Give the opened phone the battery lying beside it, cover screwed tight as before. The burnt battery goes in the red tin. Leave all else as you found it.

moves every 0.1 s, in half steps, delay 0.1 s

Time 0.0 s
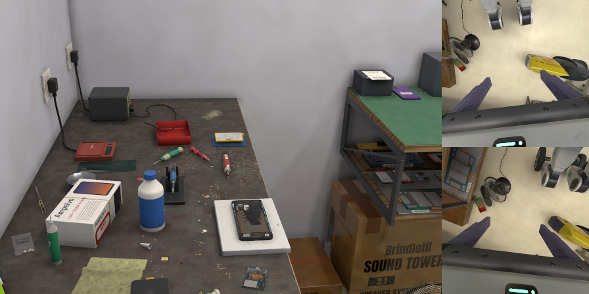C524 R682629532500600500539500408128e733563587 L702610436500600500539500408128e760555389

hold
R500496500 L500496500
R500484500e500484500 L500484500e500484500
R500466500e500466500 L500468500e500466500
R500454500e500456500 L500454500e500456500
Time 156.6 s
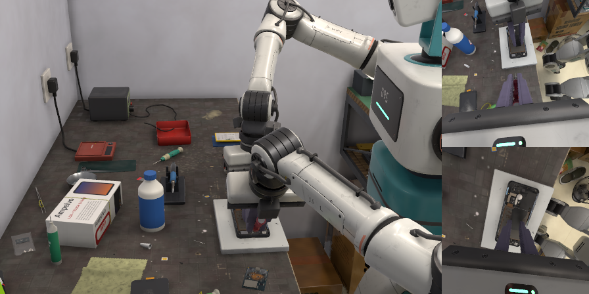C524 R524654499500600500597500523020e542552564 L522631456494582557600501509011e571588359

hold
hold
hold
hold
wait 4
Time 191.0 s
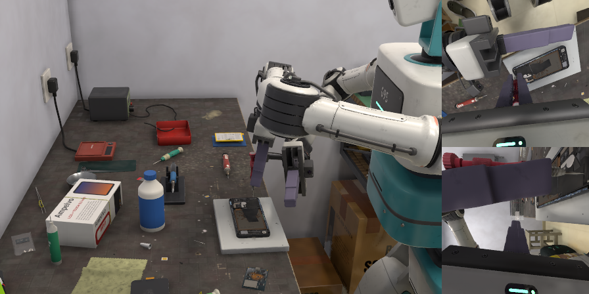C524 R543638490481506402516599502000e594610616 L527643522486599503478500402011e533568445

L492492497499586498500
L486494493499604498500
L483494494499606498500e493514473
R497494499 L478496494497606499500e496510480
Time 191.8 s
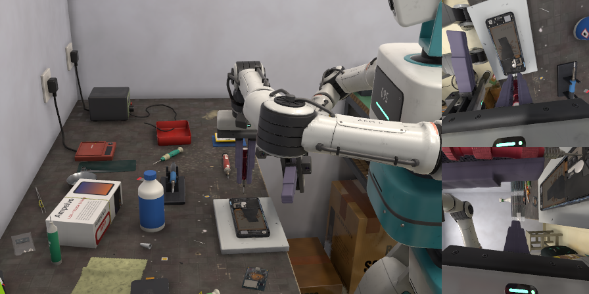C524 R541635489480505402517599502000e593609616 L519641520502599512401500512011e531573438

R460484492495510493500 L480500497499608503500e503506525
R455492490494516491500 L485504500499608503500e505508528
R453496491494518490500 L489506500499600503500e506506530
R453496491494518490500 L496504500499560503500
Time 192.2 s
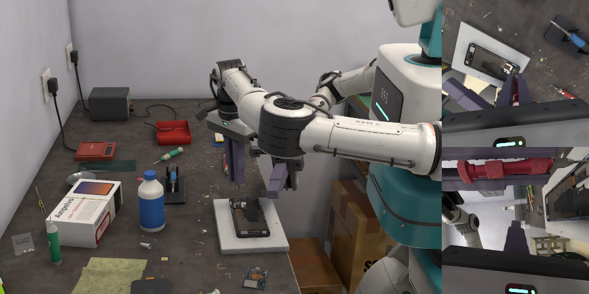C524 R532631487471503404522597496000e590612614 L515641520509599506441500581011e531576443

R453498491492518490500 L498500501501520502500
R453496491493518492500 L500498500500504500500
R458498491494518491500 L500500500
R467498494495514493500
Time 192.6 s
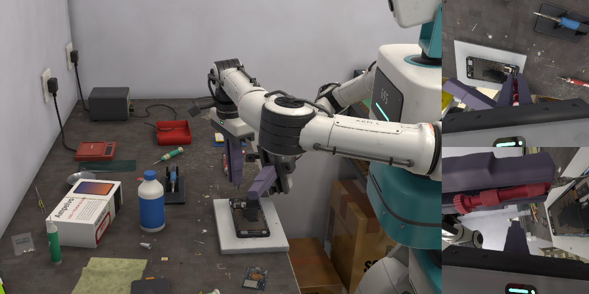C524 R521631485459500409528595488000e589620610 L515641520509600504456500590011e532576445

R480498497498508494500
R490500497
R497500499
hold
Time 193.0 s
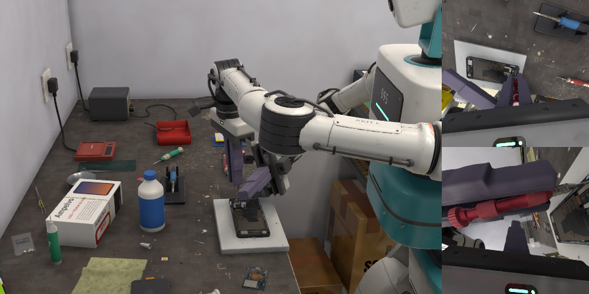C524 R518631484454501411531594485000e589623607 L515641520509600504456500590011e532576445

hold
L499502496
L498506494
L499508496
L499506498
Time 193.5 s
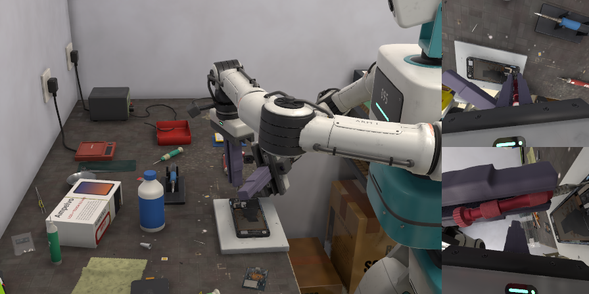C524 R518631484454501411531594485000e589623607 L515642519509600504456500590011e532576445

hold
hold
hold
L502500499
L501500497
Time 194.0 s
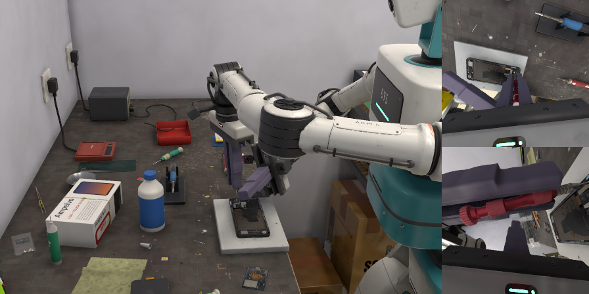C524 R518631484454501411531594485000e589623607 L515643519509600504456500590011e532577444

hold
L501500497
L501500497
hold
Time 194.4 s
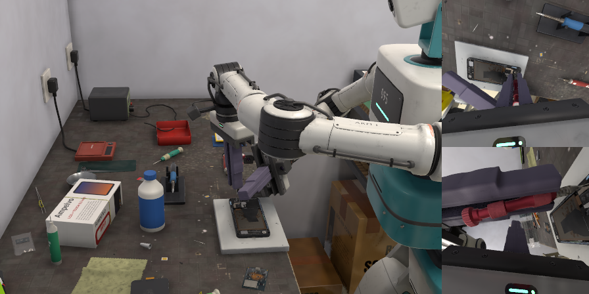C524 R518631484454501411531594485000e589623607 L515643518509600504456500590011e532577444

L499500498
L501500497
L501500497
L499500498
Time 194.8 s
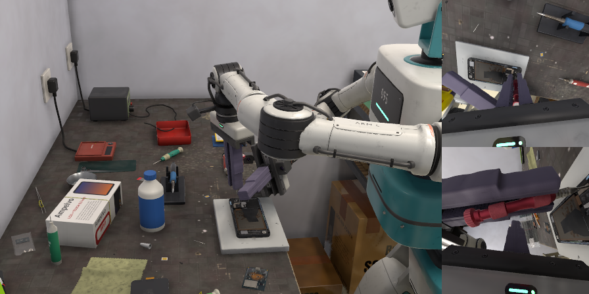C524 R518631484454501411531594485000e589623607 L515643518509600504456500590011e532577443

L499500498
hold
hold
hold
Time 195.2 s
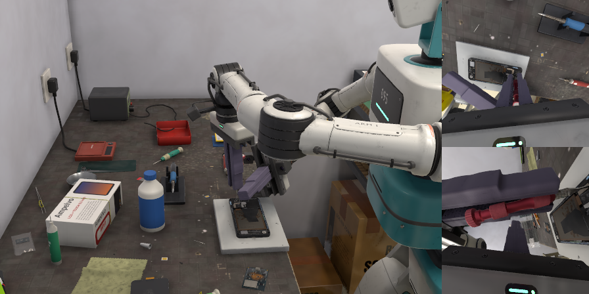C524 R518631484454501411531594485000e589623607 L515643518509600504456500590011e531577443

hold
hold
hold
hold
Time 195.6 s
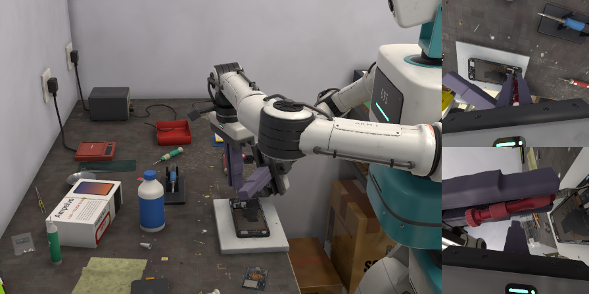C524 R518631484454501411531594485000e589623607 L515643518509600504456500590011e531577443

hold
hold
L499500498
hold
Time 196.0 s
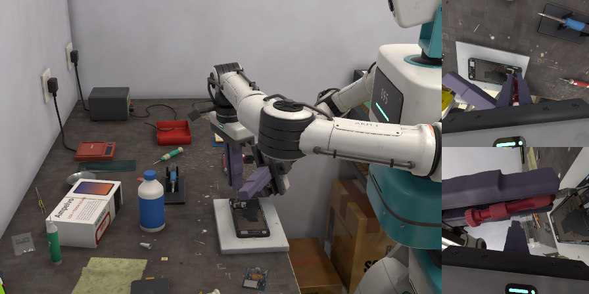C524 R518631484454501411531594485000e589623607 L515643518509600504456500590011e531577443

L499502498
hold
hold
hold
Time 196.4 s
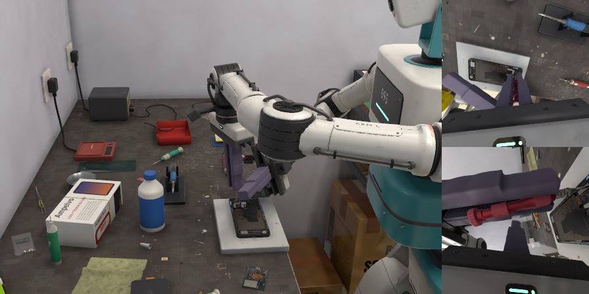C524 R518631484454501411531594485000e589623607 L515643517509600504456500590011e531577443

hold
hold
hold
hold
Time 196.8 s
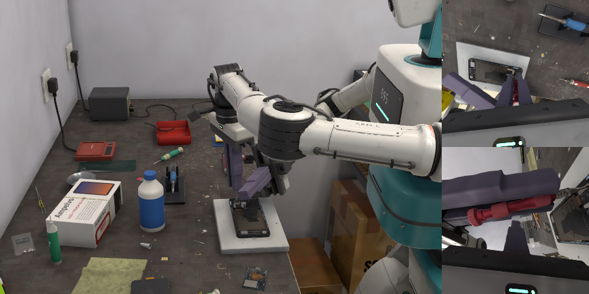C524 R518631484454501411531594485000e589623607 L515643517509600504456500590011e531577443

hold
L500498500
L500496500
L500496500
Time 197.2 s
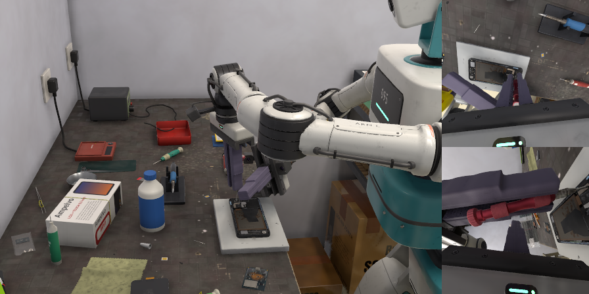C524 R518631484454501411531594485000e589623607 L515643517509600504456500590011e531577443

hold
hold
hold
hold
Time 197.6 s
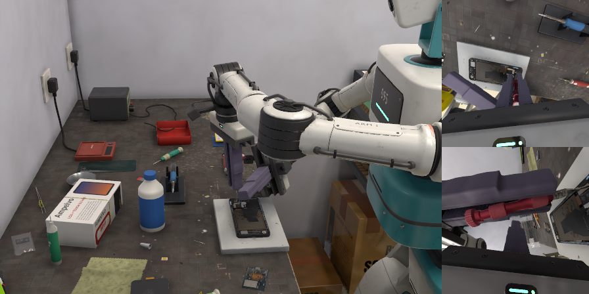C524 R518631484454501411531594485000e589623607 L515643517509600504456500590011e531577443

hold
hold
L501500497
L503500497
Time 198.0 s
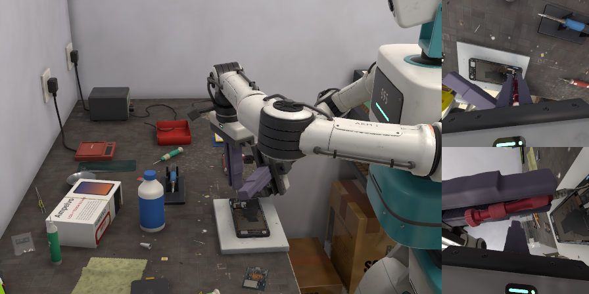C524 R518631484454501411531594485000e589623607 L515643517509600504456500590011e531577443

L503500497
L503500497
hold
L500502500
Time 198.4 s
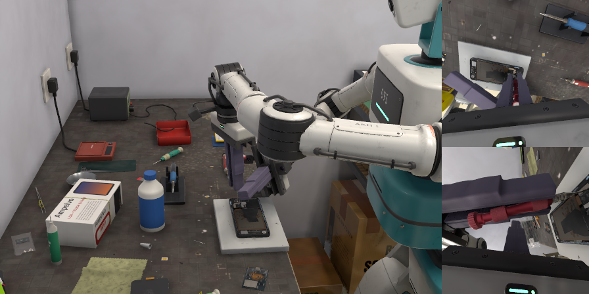C524 R518631484454501411531594485000e589623607 L515643516509600504456500590011e531577442

L501502502
L501502502
L499502503
L500502504
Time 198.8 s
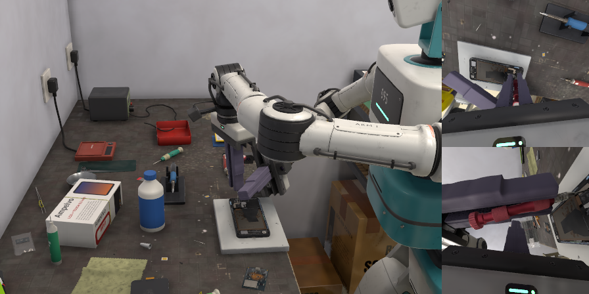C524 R518631484454501411531594485000e589623607 L515643517509600504456500590011e531577442

hold
L501502502
hold
L499502503
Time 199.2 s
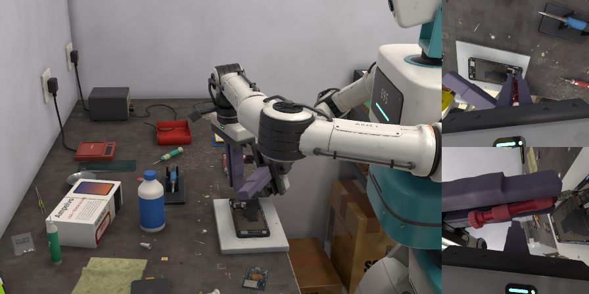C524 R518631484454501411531594485000e589623607 L515643517509600504456500590011e531577442

hold
hold
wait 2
L499500503
L500500504
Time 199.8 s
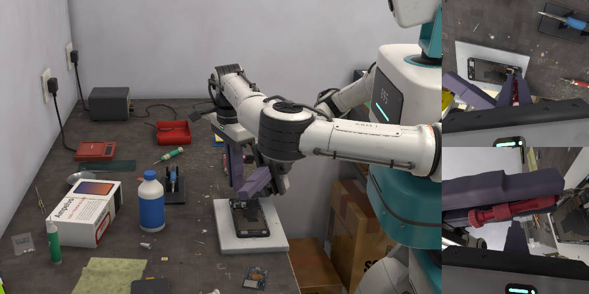C524 R518631484454501411531594485000e589623607 L515644518509600504456500590011e531577443

hold
L501500502
L500500504
hold
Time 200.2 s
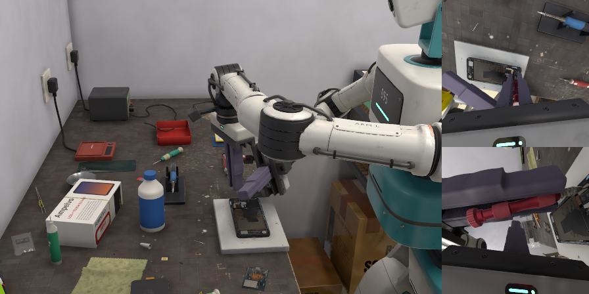C524 R518631484454501411531594485000e589623607 L515644518509600504456500590011e532577444

L500498504
hold
L500500500
hold
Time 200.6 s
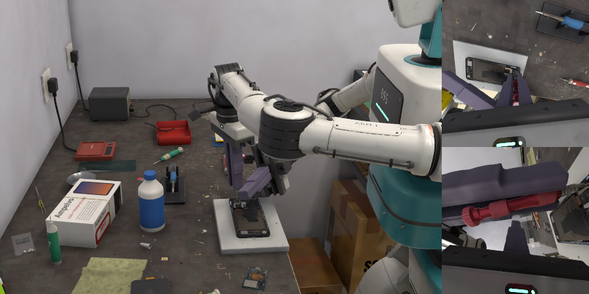C524 R518631484454501411531594485000e589623607 L515643519509600504456500590011e532577445

hold
L500494500
L500490500
L500492496
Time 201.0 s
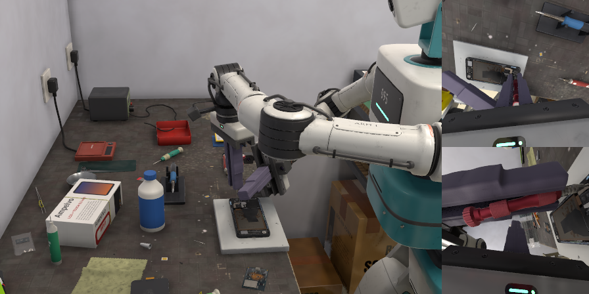C524 R518631484454501411531594485000e589623607 L515643519509600504456500590011e532577444

L500498489
L499500487
L498500490
L498502494
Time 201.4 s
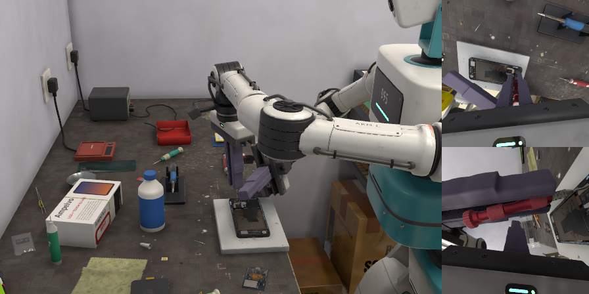C524 R518631484454501411531594485000e589623607 L515642517509600504456500590011e531577442

hold
L500502500
hold
hold
hold
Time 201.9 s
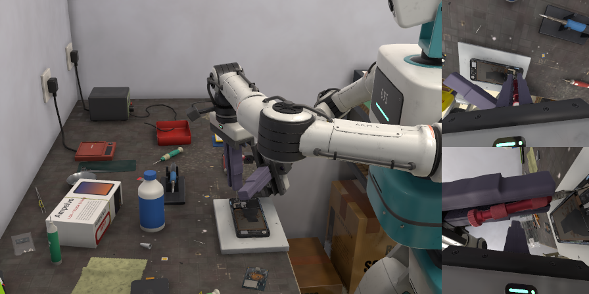C524 R518631484454501411531594485000e589623607 L515643516509600504456500590011e531577442

L500502500
L500504500
L500504500
L500504500
hold
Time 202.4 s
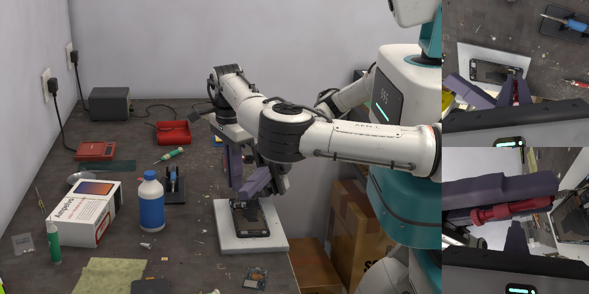C524 R518631484454501411531594485000e589623607 L515643516509600504456500590011e531578442

hold
hold
hold
L500498500
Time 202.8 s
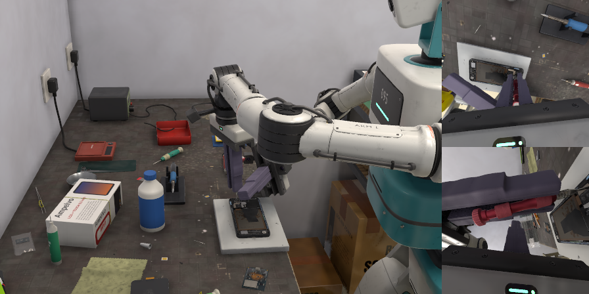C524 R518631484454501411531594485000e589623607 L515644516509600504456500590011e531578442

hold
L501498502
L501496502
hold
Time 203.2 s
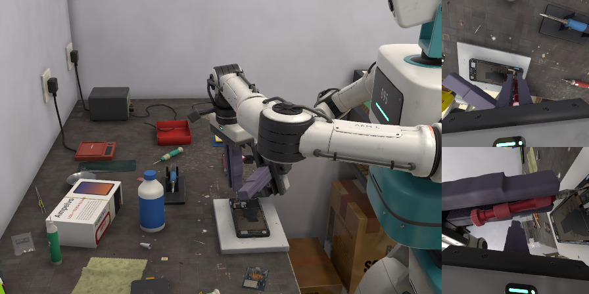C524 R518631484454501411531594485000e589623607 L515643517509600504456500590011e531578442

L500498500
L500496500
hold
L500496500
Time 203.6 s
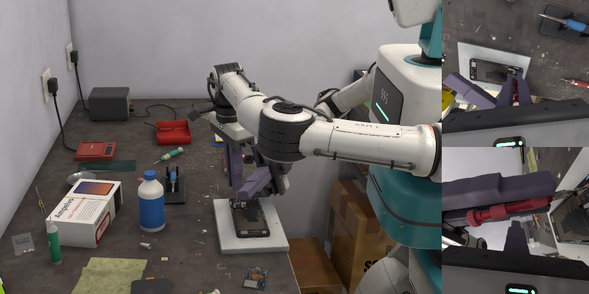C524 R518631484454501411531594485000e589623607 L515642517509600504456500590011e531577442

L500496500
L500494500
hold
L500498500
